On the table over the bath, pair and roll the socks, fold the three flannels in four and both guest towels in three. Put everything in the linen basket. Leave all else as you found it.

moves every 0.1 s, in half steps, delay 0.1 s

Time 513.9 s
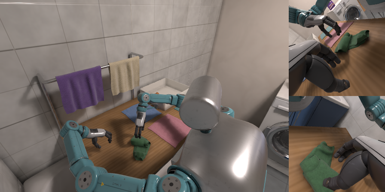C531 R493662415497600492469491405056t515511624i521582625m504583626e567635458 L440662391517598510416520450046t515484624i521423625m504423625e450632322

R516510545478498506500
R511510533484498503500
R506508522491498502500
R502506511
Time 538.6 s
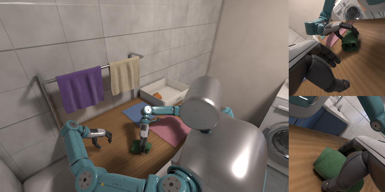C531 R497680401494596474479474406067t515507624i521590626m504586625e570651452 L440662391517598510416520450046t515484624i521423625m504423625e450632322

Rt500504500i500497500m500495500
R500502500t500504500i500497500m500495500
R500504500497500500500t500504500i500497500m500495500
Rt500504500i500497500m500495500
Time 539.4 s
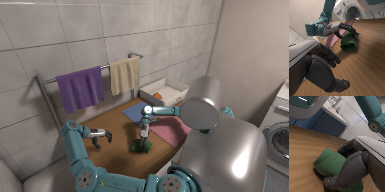C531 R497681401494596471480470407049t515514624i521582626m505574626e570652452 L440662391517598510416520450046t515484624i521423625m504423625e450632322

R500504500496500501500t500504500i500495500m500494500
Rt500504500i500495500m500494500
R500504500497500500500t500504500i500494499m500494499
R500504500497500500500t500504500i500494499m500494499
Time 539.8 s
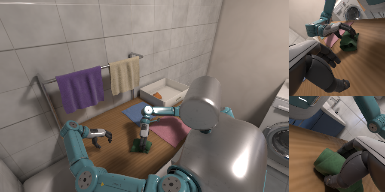C531 R497681402493595469480468407039t515518624i521576626m505567626e571652452 L440662391517598510416520450046t515484624i521423625m504423625e450632322

Rt500504500i500495500m500494500
R500504500496500501500t500504500i500496500
Rt500505500i500496500m500494500
Rt500505500i500496500m500493499
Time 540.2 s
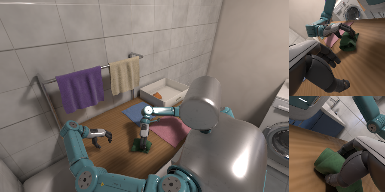C531 R497681402493594467480466408030t515521624i521570625m505562626e571653452 L440662391517598510416520450046t515484624i521423625m504423625e450632322

Rt500505500i500496500m500493499
Rt499505500i500496500m500493499
Rt499506500i500496500m500498499
Rt499506499i500496500
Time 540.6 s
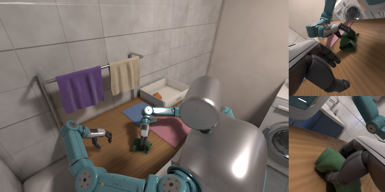C531 R497681402492594467480466408022t515525625i521565625m504559627e571653452 L440662391517598510416520450046t515484624i521423625m504423625e450632322

R500504500t500507499i500495500
Rt500507500i500495500
Rt500501500i500494500
Ri500494500
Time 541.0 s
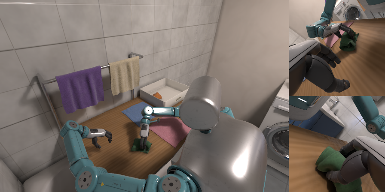C531 R497681402492594467480466408019t515527625i521561626m504560627e571653452 L440662391517598510416520450046t515484624i521423625m504423625e450632322

R500498500t500501499i500493499
R501488501501502499500i500491499
R501476504503504500500i500492499
R501460504504506499500i500492499e502474514
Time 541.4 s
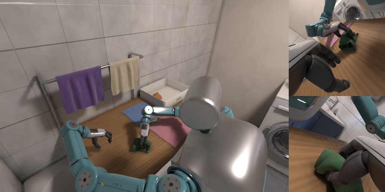C531 R497678402492594468478467408018t515524625i522556627m504559626e571652453 L440662391517598510416520450046t515484624i521423625m504423625e450633322

R503450506506506497500i500491498
R505448506507506499500t501508499i499494498m500497499
R503448506507508499500t501513498i498492497m500495498
R503448506506508497500t502514497
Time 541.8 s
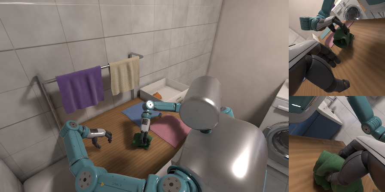C531 R498668403492596473473472408016t514524625i521553626m504558626e572646456 L440662391517598510416520450046t515484624i521423625m504423625e450632322

R503454506506506497500i499492497
R503466503504504499500t502513497
R501480501
hold
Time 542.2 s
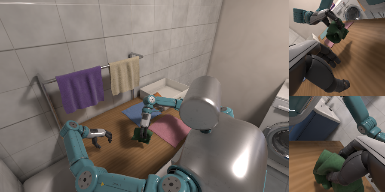C531 R498660404492597477470475408015t514525625i521553626m504557626e571641457 L440662391517598510416520450046t515484624i521423625m504423625e450632322

R500498500
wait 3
R500494506501508499500
R499486514501516499500
R500480521500522500500
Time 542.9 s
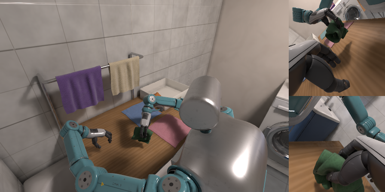C531 R498659405492597477466476409015t514525625i521553626m504557626e572640458 L439662391517598510416520450046t515484624i521423625m504423625e450632322

R503478527500526500500
R504474531500530500500e537480520
R504474534500532500500
R506476537500532500500
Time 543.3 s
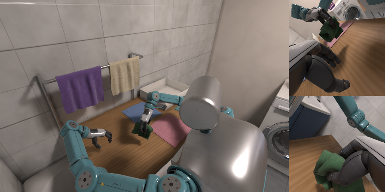C531 R499654411487597479449476418015t513526625i521553626m504557626e580637462 L440662391517598510416520450046t515484624i521423625m504423625e450633322

R506474540499532501500
R508476541500532500500
R509478543500532500500
R510480544500532500500
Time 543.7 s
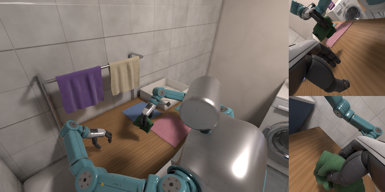C531 R500649420483597483431476432014t512526625i521553626m504557626e588634465 L440662391517598510416520450046t515484624i521423625m504423625e450632322

R510480547500532500500
R511480549500532500500
R513482550500532500500
R514484552500532500500
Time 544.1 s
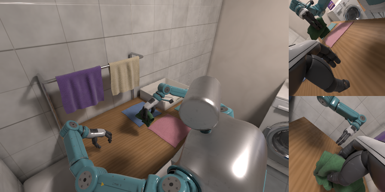C531 R502645430479597487416475451014t512526624i521553626m504557626e597630466 L440662391517598510416520450046t515484624i521423625m504423625e450632322

R513486553500532500500
R513488553501532499500
R514490555501532499500
R516490560500532497500e533480500
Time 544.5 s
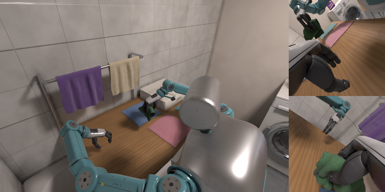C531 R505642442477597493407476472014t512526624i521553626m504557626e604628467 L440662391517598510416520450046t515484624i521423625m504423625e450632322

R518490565499532496500
R520490568499532496500
R523492574502532496500
R524492575502532496500
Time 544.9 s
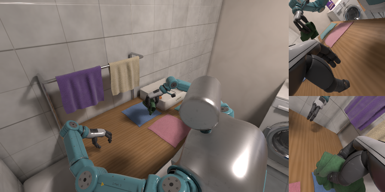C531 R509640456478598497403478495014t512526624i521553626m504557626e611624466 L440662391517598510416520450046t515484624i521423625m504423625e450632322

R524492575500530497500
R525492576499530496500
R525492576500530494500
R527494575502528496500
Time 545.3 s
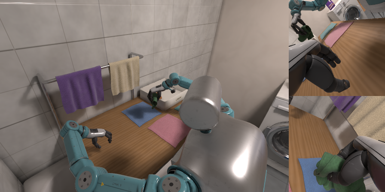C531 R515638473481598501403481517014t512526624i521553626m504557626e614623466 L440662391517598510416520450046t515484624i521423625m504423625e450632322

R527496575500528497500
R527496575500530497500
R527496575500530494500
R527498575500530494500e503486500
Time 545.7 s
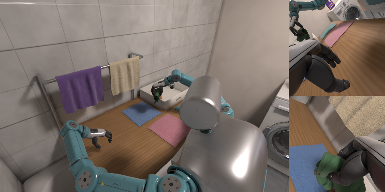C531 R521637489485599505409484537014t512526624i521553626m504557626e616622466 L440662391517598510416520450046t515484624i521423625m504423625e450632322

R527500575499530496500e499488501
R527500575499528496500
R527506575497524494500
R527510575497522494500
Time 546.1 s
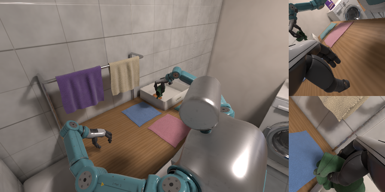C531 R527637506489599506418488556014t512526624i521553626m504557626e615620466 L440662391517598510416520450046t515484624i521423625m504423625e450633322

R527516575497520494500
R527520572497520494500
R527522570497520494500
R525522564497518497500
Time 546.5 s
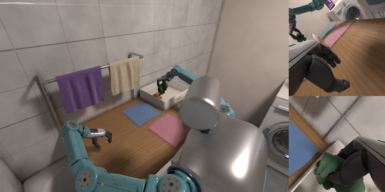C531 R534641521494600504427493568014t512526624i521553626m504557626e610620467 L440662391517598510416520450046t515484624i521423625m504423625e450632322

R521520556497516497500
R516516542499512496500
R511510528500510497500
R506504516
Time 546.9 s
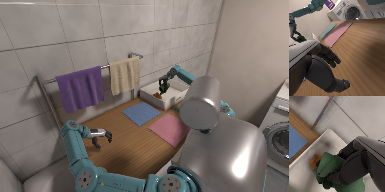C531 R538645532497600502434497575014t512526624i521553626m504557626e606620467 L440662391517598510416520450046t515484624i521423625m504423625e450632322

hold
R500500500
hold
hold
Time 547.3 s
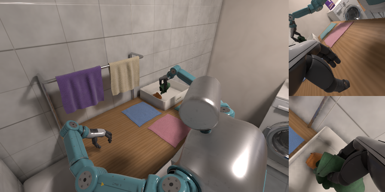C531 R538645533497600503435496576014t512526624i521553626m504557626e606620467 L440662391517598510416520450046t515484624i521423625m504423625e450632322

hold
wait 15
R500508500499500499500
R500518500
R499530501
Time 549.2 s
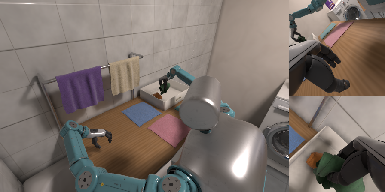C531 R538647533498600502435497576014t512526624i521553626m504557626e606621467 L440662391517598510416520450046t515484624i521423625m504423625e450632322

R500536500499500499500
R500540500
R500542500
R501542501499500499500e504508499
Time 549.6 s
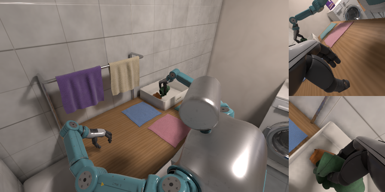C531 R538655533499600502435498576014t512526624i521553626m504557626e607624467 L440662391517598510416520450046t515484624i521423625m504423625e450632322

R500542500
R500540500497502500500
R500542500496502498500
R504542496495500494500
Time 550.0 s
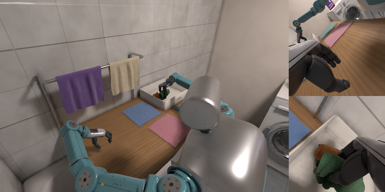C531 R538665533500600499435500576014t512526624i521553626m504557626e607626467 L440662391517598510416520450046t515484624i521423625m504423625e450632322

R508540491493500493500
R512536487491500492500
R515534484489500491500
R512532487488500489500
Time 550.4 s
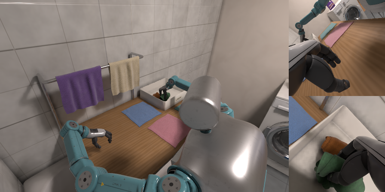C531 R541673530506600493435509576014t512526624i521553626m504557626e607628466 L440662391517598510416520450046t515484624i521423625m504423625e450632322

R508530491487500488500
R505522493488500489500
R503516495491500492500
hold
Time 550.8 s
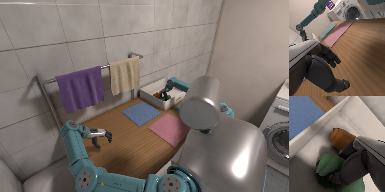C531 R543678528513598485436520574014t512526624i521552626m504557625e602629467 L440662391517598510416520450046t515484624i521423625m504423625e450632322

hold
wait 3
Rt503507499i500499499m500502500
Rt503493501i500518502m500517502
Rt503480500i500529501m500530500
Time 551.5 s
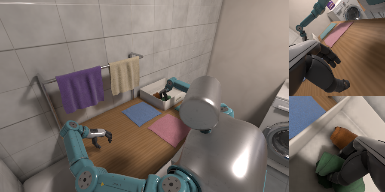C531 R543678528513598484436520574016t512526625i522555626m504559626e602629467 L440662391517598510416520450046t515484624i521423625m504423625e450632322

Rt502477499i499530499
R500500500501500501500t501483499i499523497m500518498
Ri500512498m500508499
Rt500498500
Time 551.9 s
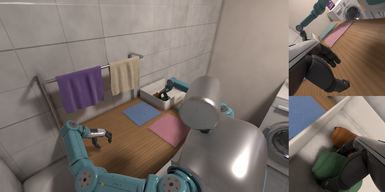C531 R543678528512598485436520574071t515503624i521589626m504589625e602629467 L440662391517598510416520450046t515484624i521423625m504423625e450632322

hold
R501500501
hold
R500498500501500501500
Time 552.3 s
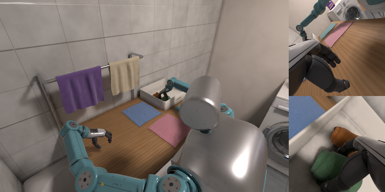C531 R543678529512598485436520574074t515502624i521591625m504591625e602629467 L440662391517598510416520450046t515484624i521423625m504423625e450632322

hold
R500500500
hold
hold
R500500500503500500500
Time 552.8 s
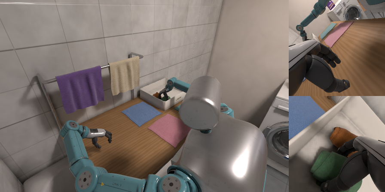C531 R543678529512598485436519574074t515502624i521591625m504591625e603629467 L440662391517598510416520450046t515484624i521423625m504423625e450632322

hold
hold
hold
R499498501
hold
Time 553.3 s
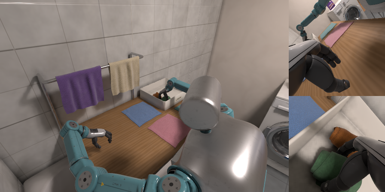C531 R543678529512598486436518575074t515502624i521591625m504591625e603629466 L440662391517598510416520450046t515484624i521423625m504423625e450632322

R500498500501500501500
hold
hold
hold
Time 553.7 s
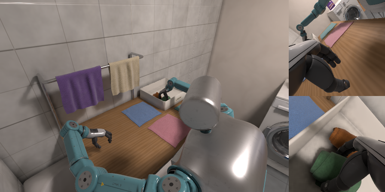C531 R543677529511599487436517575074t515502624i521591625m504591625e604629466 L440662391517598510416520450046t515484624i521423625m504423625e450632322

R500498500
R500486500
R500472500501500501500
R500456500
R500444500503500503500
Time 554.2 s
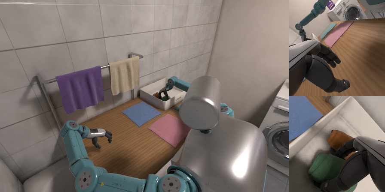C531 R543672529510599488436516575074t515502624i521591625m504591625e605627467 L440662391517598510416520450046t515484624i521423625m504423625e450632322

R500436500504500504500
R503434500504500504500
R506432497508498506500e524472500
R513434494511496509500e538478498
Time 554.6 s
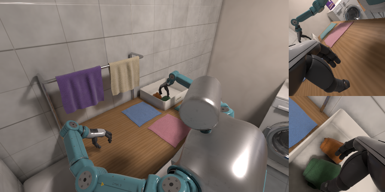C531 R543658529507599492435510575074t515502624i521591625m504591625e608623467 L439662391517598510416520450046t515484624i521423625m504423625e450632322

R522438488513494512500e553486493
R531446483513494512500
R541456477511492512500
R548468470509492510500
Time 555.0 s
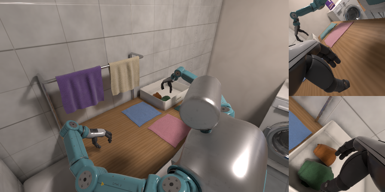C531 R549646526498600502431497572074t515502624i521591625m504591625e621620465 L440662391517598510416520450046t515484624i521423625m504423625e450632323

R548480470508492509500
R543488470505494506500
R532494476501496504500
R522498483501496504500
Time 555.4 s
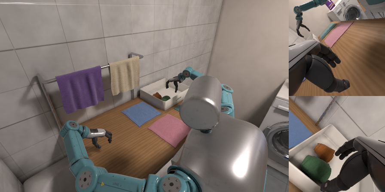C531 R558643519493600507428490569074t515502624i521591625m504591625e635618459 L440662391517598510416520450046t515484624i521423625m504423625e450632322

R512500492
R504500499500500500500
hold
hold
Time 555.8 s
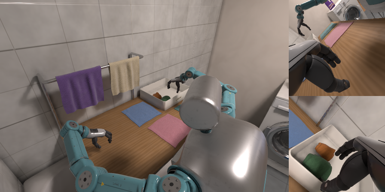C531 R559643519492599507428489568074t515502624i521591625m504591625e637617458 L440662391517598510416520450046t515484624i521423625m504423625e450632322

B500499500
B497494499
R500502500 B492484497
B487472495
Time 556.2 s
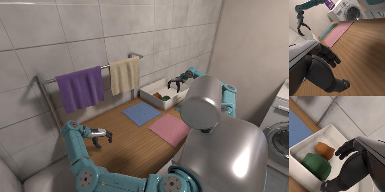C531 R562643520492599507428490569074t515502624i521591625m504591625e640617459 L442663393518598510416521451046t515484624i521423625m504423625e453632324

B482461493
B478453492
B475448491
B474445491
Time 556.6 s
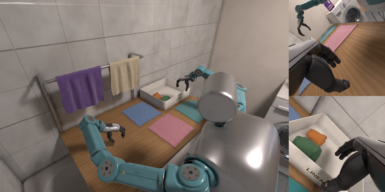C531 R588643529492599507430489570074t515502624i521591625m504591625e664617466 L464662405518598510414520453046t515484624i521423625m504423625e473632336

B473445491
B474447491
B476451491
B480457492
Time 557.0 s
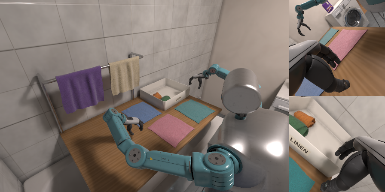C531 R618643539492599507432489572074t515502624i521591625m504591625e692617474 L491662419518598509413520455046t515484624i521423625m504423625e498632349

B484466494
B489476496
B494488498
hold
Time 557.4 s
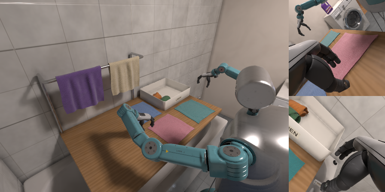C531 R633643544492599507433489573074t515502624i521591625m504591625e705617478 L504662425518598509412520456046t515484624i521423625m504423625e510632356

hold
hold
hold
hold
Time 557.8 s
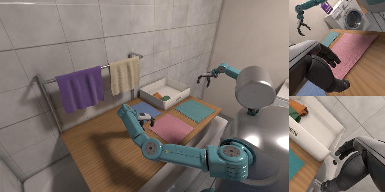C531 R632643543493599508433489573074t515502624i521591625m504591625e705617477 L504662425518598509412520456046t515484624i521423625m504423625e509632355

hold
R494502481500496500500t500503500i500497500m500497500 L506500497500496500500t500496500i500503500m500503500
R489504461500492500500t500509500i500491500m500491500 L513500494499490501500t500497500i500501500m500501500
R482506441499488499500t500512500i500487500m500488500 L519500488499486501500t500493499i500504499m500502499
